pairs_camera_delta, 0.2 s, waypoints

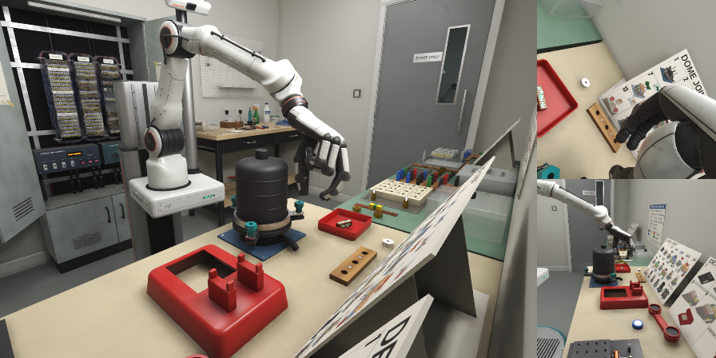R 109 27 656, -19 98 -2, 86 16 -48, 34, tips 21 39 176, 33 94 178, 9 95 178, -14 57 94, -30 56 84. Base. Camera 361, 1 -96 -29

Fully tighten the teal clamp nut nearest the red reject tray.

position x=-8 y=-3 z=+42 rotation rx=-5.9 ry=-0.6 rz=+3.7 grip=-1 thumb thumb_x=+0 thumb_y=+0 thumb_z=+0 index index_x=+0 index_y=+0 index_z=+0 ring ring_x=+0 ring_y=+0 ring_z=+0 little little_x=+0 little_y=+0 little_z=+0 | base forward=+0 left=+0 turn_left=+0.0
